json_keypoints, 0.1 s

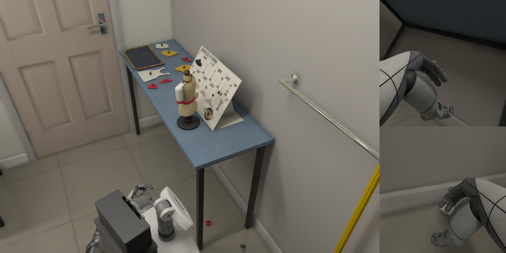R 538 -164 142, 41 32 -85, 64 -77 2, 55, tips 13 15 134, 26 86 136, 7 86 135, -11 43 71. L 279 511 307, 77 -62 -16, -58 -58 -57, 48, tips 13 -18 134, 26 -82 135, 7 -83 135, -11 -44 71. Base. Camera -345 -645 1916, 49 59 -64, 77 -64 -1
{"right": {"points": [488.6, -202.5, 244.7, 513.9, -135.4, 141.4, 562.0, -193.2, 143.0], "thumb": [12.7, 14.9, 134.0], "index": [25.8, 86.3, 135.6], "middle": [6.6, 86.5, 135.3], "ring": [-10.6, 43.3, 71.1]}, "left": {"points": [186.7, 585.3, 326.4, 259.3, 491.4, 287.9, 299.1, 531.1, 326.5], "thumb": [13.3, -18.4, 134.2], "index": [25.6, -82.4, 135.0], "middle": [6.9, -83.1, 135.3], "ring": [-11.1, -43.6, 70.9]}, "base": [0.0, 0.0, 0.000]}

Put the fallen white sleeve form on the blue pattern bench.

{"right": {"points": [502.2, -242.2, 226.7, 532.8, -178.0, 123.0, 574.2, -241.1, 123.5], "thumb": [12.7, 14.8, 134.0], "index": [25.8, 86.4, 135.6], "middle": [6.8, 86.2, 135.3], "ring": [-10.6, 43.3, 71.2]}, "left": {"points": [186.7, 585.3, 325.8, 259.4, 491.5, 287.4, 299.1, 531.1, 325.9], "thumb": [13.1, -18.5, 134.2], "middle": [6.9, -83.0, 135.3], "ring": [-11.1, -43.6, 71.0]}, "base": [0.0, -0.1, 0.000]}
